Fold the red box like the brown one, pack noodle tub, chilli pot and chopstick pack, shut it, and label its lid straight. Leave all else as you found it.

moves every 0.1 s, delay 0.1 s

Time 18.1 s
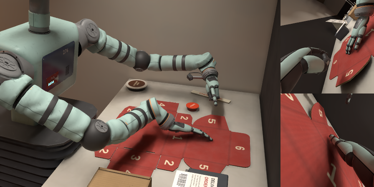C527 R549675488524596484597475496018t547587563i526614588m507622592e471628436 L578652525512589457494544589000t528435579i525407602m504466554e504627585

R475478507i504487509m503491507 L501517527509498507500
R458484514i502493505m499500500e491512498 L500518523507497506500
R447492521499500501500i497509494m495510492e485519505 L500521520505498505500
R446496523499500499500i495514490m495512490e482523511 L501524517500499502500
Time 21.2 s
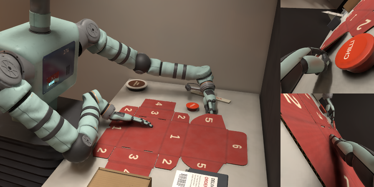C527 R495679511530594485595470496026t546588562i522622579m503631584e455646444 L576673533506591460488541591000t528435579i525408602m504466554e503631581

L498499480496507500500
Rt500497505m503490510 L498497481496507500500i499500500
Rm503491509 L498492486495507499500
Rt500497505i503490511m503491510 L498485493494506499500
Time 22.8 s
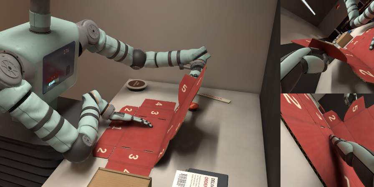C527 R495678511530594485595469495026t546587563i522621580m503629585e455646444 L552640530488585449521553582000t528435579i523410603m504466554e496628595

Ri504486513 L464495508505502499500i502492497
Ri503486513 L464498509506501500500i502494498
L464502509505500500500i502497499
Rm503488511 L464507509504500499500i502499499
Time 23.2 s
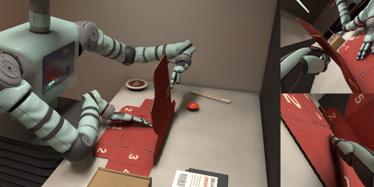C527 R495678511530594485595469495026t547587563i523621580m504629585e455646444 L534639535489590457522544587000t528435579i524403600m504466554e484627606

L466512509504499499500i502500499
Rt500498504 L468516508504498500500i502501500
Ri503485513 L469519507503498500500i502500500
L471521507503498500500i501500500e467511504
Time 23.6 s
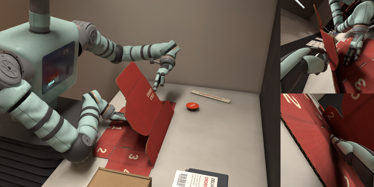C527 R495678511530594485595469495025t547587563i523621581m504629585e455646444 L519646540492592461520540590000t528435579i526404600m504466554e469630612

Rt500498503 L479516505503499500500i500501500
Rt501497503i503485513m503488511 L491506502i500502501
Rt501497504 L507494498500501500500
Ri503485514 L522481494498503500500
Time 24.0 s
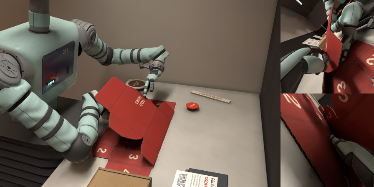C527 R495678511531594485595468495025t547587563i523621581m504629585e455646444 L515649541492593463520538591000t528435579i525404600m504466554e465631612

Rt500498504 L532477491497503501500i500504501
L536479490496502501500i500504502
L537482490495502501500i500504502
Rt501497503i503484514 L538486489495502500500i500503501
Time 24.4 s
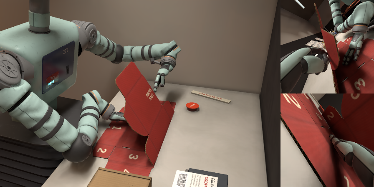C527 R495678511531594485595468496025t547587563i523621581m504629585e455646444 L529641537489590459522543588000t528435579i525407602m504466554e482627607

Rm503488512 L539492489495501500500
L540497489494500501500i499501500
Rt500498503 L541503489493499501500
Rt503497503m503489511 L540508489493498501500i500499500
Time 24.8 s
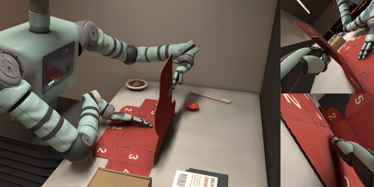C527 R495678511531594485595468495026t547586563i523621581m504629586e455646444 L549639531486585450522552582000t528435579i524410603m504466554e496626596

Ri503485513m503488511 L536516490494496501500i500499500
L532525492493495501500i500498500
Rt502498502 L527531494493496500500e515509466
Ri502484513 L522535496494496500500e515509462
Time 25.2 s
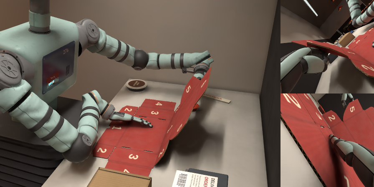C527 R495678511531594484595468495026t547586563i523621581m504629586e455646444 L562648527486580441517560578000t528435579i524408602m504466554e505629581

L514528496496497500500e511505469
L504512497i500500499e505502485
Rt501498502 Le501501497
Ri502484514 L499500500
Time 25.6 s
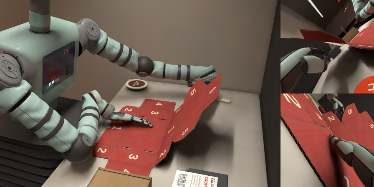C527 R495678511531594484595468496026t547587563i523621581m504629586e455646444 L567657526488576437515564575000t528435579i524408602m504466554e507630573

hold
Rt502498502m502488511
hold
Rt495500502 L497498500
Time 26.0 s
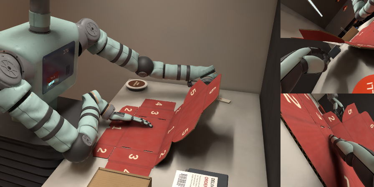C527 R495678511531594484595468496026t547586563i523621581m504629585e455646444 L567657526488577437515564575000t528435579i524408601m504466554e507630573

Rt499499502 L491495499499502501500
Rt494501502 L486494497498504501500
Rt500499502m503488511 L487497490
Rt495500502i503483515 L489500484499501500500
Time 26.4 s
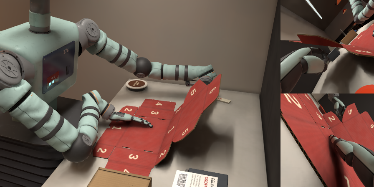C527 R495678511531594484595468496025t545587563i522621580m503629585e455646444 L562656524485576436517565574000t528435579i524408601m504466554e504633575

Rt499499502 L488497486501501500500
L484494493504502499500
Ri503482515 L479490501507503498500
Rt500499501 L475488506510503498500i500501501
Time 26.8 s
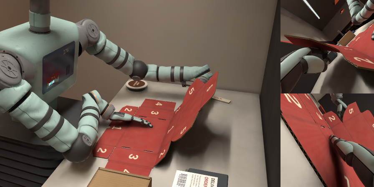C527 R495678511531594484595468496025t545587563i522621581m503629585e455646444 L554653521485581443521559578000t528435579i524408602m504466554e499636579

L472492508512503497500
Rt501499501i503482515 L471499508512503497500
Rm504488511 L473506508512502497500
Rt497501501 L474510509513501497500i501499500
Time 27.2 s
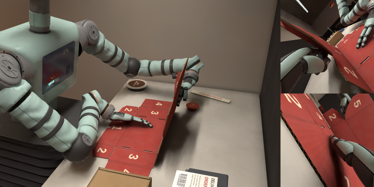C527 R495678511531594484595468496026t545587562i522621581m503629585e455646444 L543654525488590458526543586000t528435579i524408602m504466554e492637590

Rt500500501i503481516 L473510508512501497500
Rt496501501 L473509508510501497500i501499499
Rt499500501 L475511507508501498500i501499499
Rt498500501 L478513506507501499500e483506507
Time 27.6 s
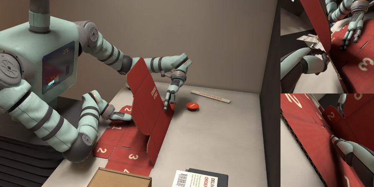C527 R495678511531594484595468496025t543588563i522621581m504629585e455646444 L531660530493596474528527592000t527434579i523405601m504466554e483637597

Rt498501500 L483513504505501499500i502503501
L488511502503500499500
Rt501500500 L492509501
Rt504499500i503481516m503488511 L497506499i503505502
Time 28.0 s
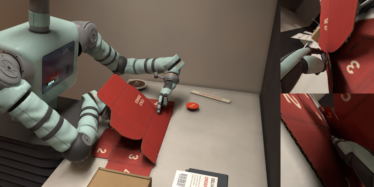C527 R494678511532594484594467496024t543588563i522621581m504628586e455646444 L528661532493597477527525593000t526432576i521403600m504466554e479639599

L508498496499502500500t502503504i505506502
L518490494496502500500t502504504i504507502
L527488492494501501500t501502502i504506502
Rt501500500 L531491491493500501500i502505502
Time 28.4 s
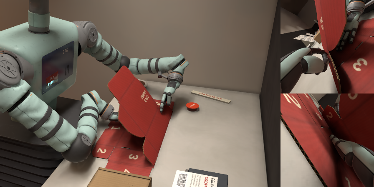C527 R494678511532594484594467496024t546587563i522621581m504628586e455646444 L534658529490595471528531591000t528435580i525408601m504466554e486637595

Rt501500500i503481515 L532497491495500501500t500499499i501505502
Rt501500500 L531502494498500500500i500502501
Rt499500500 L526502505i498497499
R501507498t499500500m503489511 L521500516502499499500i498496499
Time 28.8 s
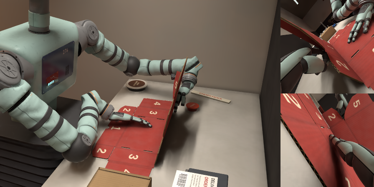C527 R495678511532593484594467496024t547587563i522620582m504628587e455646444 L548659528489594467527535590000t528435579i525410603m504466554e495635588

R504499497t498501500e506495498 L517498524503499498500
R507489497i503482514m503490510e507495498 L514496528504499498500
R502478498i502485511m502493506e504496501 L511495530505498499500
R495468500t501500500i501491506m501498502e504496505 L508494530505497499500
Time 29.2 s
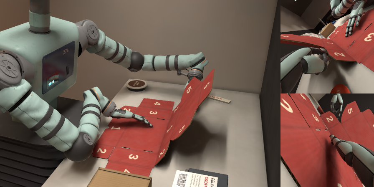C527 R496671511527595484596472497011t545588563i525604595m507618596e457645444 L555658541492596472526529592000t528434579i524408602m504466554e498629591

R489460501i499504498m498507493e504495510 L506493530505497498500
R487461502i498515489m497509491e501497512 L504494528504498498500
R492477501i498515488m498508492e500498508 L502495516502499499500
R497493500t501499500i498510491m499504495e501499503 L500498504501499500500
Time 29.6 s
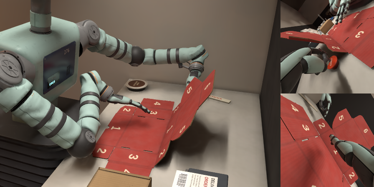C527 R492659512525595484596474497022t546587563i524616586m504627588e457644448 L557656551494597476524525594000t528434579i524408602m504466554e498625595

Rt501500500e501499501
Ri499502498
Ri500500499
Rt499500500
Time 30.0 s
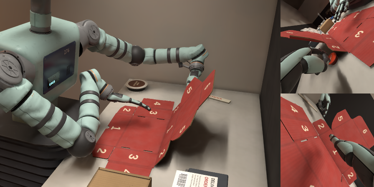C527 R492659511525595483597474497024t547587562i522620582m504628586e457644448 L558656551494597476523524594000t528434579i524408602m504466554e498625595

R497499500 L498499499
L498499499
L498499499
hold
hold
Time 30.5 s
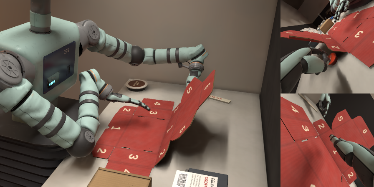C527 R492659512525595483597474497025t546587562i523620581m504628586e457644448 L557656551494597476523524594000t528434579i524408602m504466554e497625595

L488482495500496500500
L477465491500492500500e480498520
L472459490500490500500e479496521
R498498499 L474462490500491500500
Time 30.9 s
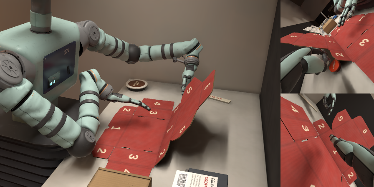C527 R492659512525595483597474497025t546587562i523620581m504628586e457644448 L550645548497597476513524596000t528434579i524408602m504466554e490624603

L484477493500495501500
hold
hold
hold
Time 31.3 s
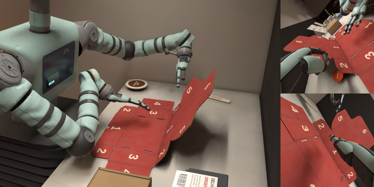C527 R492659511525595483597474497025t546587562i523620581m504628586e457644448 L546639546497597476509524597000t528434579i524408602m504466554e488622606

hold
hold
L498497499
hold
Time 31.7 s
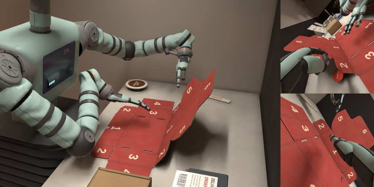C527 R492658512525595483597474497025t546587562i523620581m504628586e457644448 L546639546497597476509524597000t528434579i524408602m504466554e488622606

hold
hold
B496499501
B486495504
L497497500 B471490508
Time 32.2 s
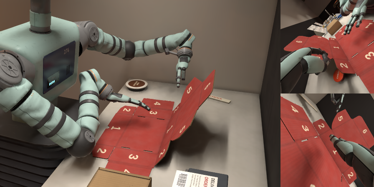C527 R490659512525596483597475497025t546587562i523620581m504628586e454644448 L544640547497597476508524597000t528434579i524408602m504466554e485622606

B459486511
B452484513
B451483514
B457485512
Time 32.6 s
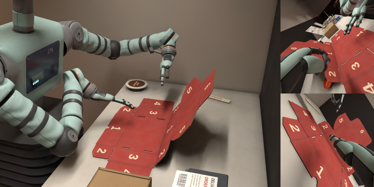C527 R466658516526595484596473501025t546587562i523620581m504628586e435644451 L519638553499597476505524597000t528434579i524408602m504466554e459622610

B467489509
B481493505
hold
hold
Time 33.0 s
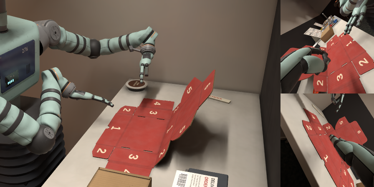C527 R456658517527595485596473503025t546587562i523620581m504628586e426643451 L508638555499597476503524597000t528434579i524408602m504466554e448622610

hold
hold
hold
hold
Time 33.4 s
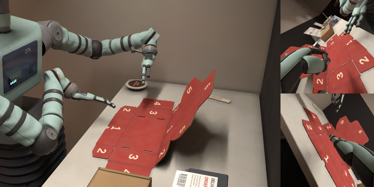C527 R457659517526595485597474503025t546587562i523620581m504628586e426644451 L509639555499597476503524597000t528434579i524408602m504466554e448622610

hold
hold
hold
Lt500504505i499500500
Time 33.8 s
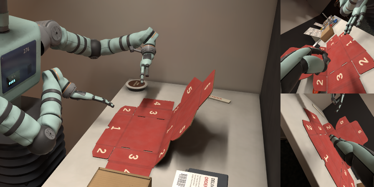C527 R457659517526595485597474503025t546587562i523620581m504628586e426644451 L509639555499597476503524597000t528434579i524408602m504466554e448622610

Lt498521519i495501501m500499503
Lt492551527i492502502m501499504
Lt489559520i492503502m501498507
Lt487555506i493503501
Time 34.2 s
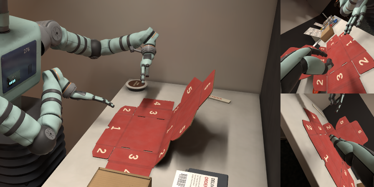C527 R457658517526595485597474503025t546587562i523620581m504628586e426644451 L509639555499597476503524597027t522477606i517409603m505465558e448622610

Lt491534497m500498504
Lm500499502
hold
hold
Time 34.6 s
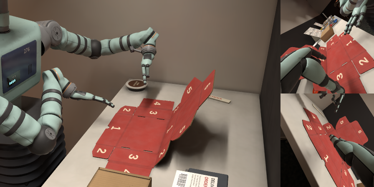C527 R457659517526595485597474503025t546587562i523620581m504628586e426644451 L509639555499597476503524597059t513509604i513411604m505464562e448622610

Rt508495503i499497504m499496505
Rt519475515i495488512m499467519
Rt513450531i492478518m500426510
Rt486430537i492478516m501420478
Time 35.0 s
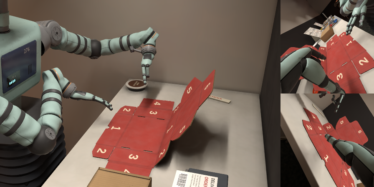C527 R457659517526595485597474503022t563565577i518609593m503590605e426644451 L509639555499597476503524597060t513510603i513411604m505464562e448622610

Rt455427527i495480511m502446461
Rt456452513
Rt472471500
Rm500499494
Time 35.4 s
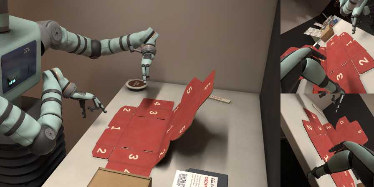C527 R457659517526595485597474503055t520496605i513590603m505537567e426644451 L509639555499597476503524597060t513510603i513411604m505464562e448622610

Rt493494498m500500496
Rm500500497
hold
hold
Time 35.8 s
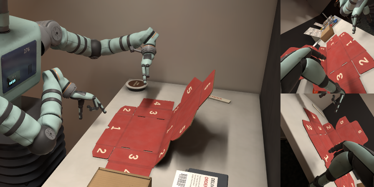C527 R457659517526595485597474503060t513490603i513589604m505537563e426644451 L509639555499597476503524597060t513510603i513411604m505464562e448622610

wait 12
R510499501502497502500t500506501i500493502e522481492 L503507480502498500500t500498501i500502501
R522499503504494505500t500510499i500487496e541461485 L508515461505497500500t500493501i500507501
R527498502505494506500t500513494i500486491e542453483 L510518454506496500500t500490498i500511496
R526498502506494506500t499508493i500495494e534456485 L510518454506496500500t500489494i500512491
